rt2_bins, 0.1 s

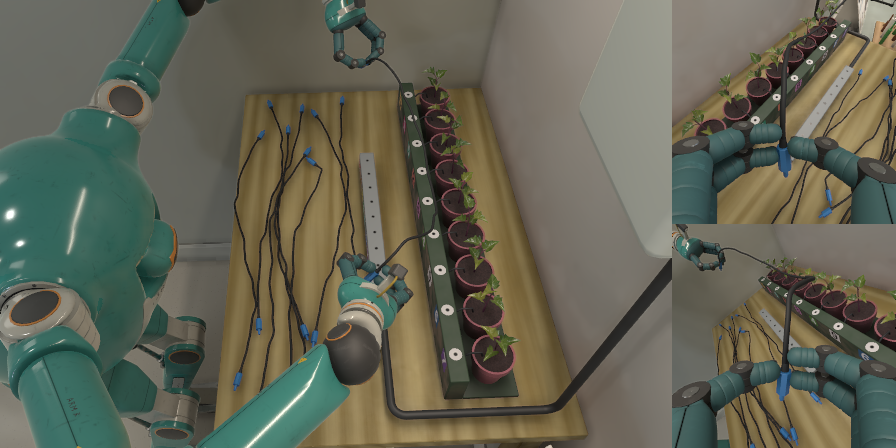R 543 -118 263, 23 84 -49, 79 -45 -40, 6, tips 0 -12 129, 12 11 131, -12 12 131. L 566 395 274, 42 -59 -69, -82 -57 -2, 5, tips 0 12 129, 12 -10 130, -12 -11 132. Base. Camera 462 -614 1009, 2 62 -78, 100 -4 -1

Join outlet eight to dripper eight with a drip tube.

0 129 135 135 141 133 119 255 128 128 128 128 128 128 128 128 128 135 119 135 110 129 138 255 128 128 128 128 128 128 128 128 128 128 128 128
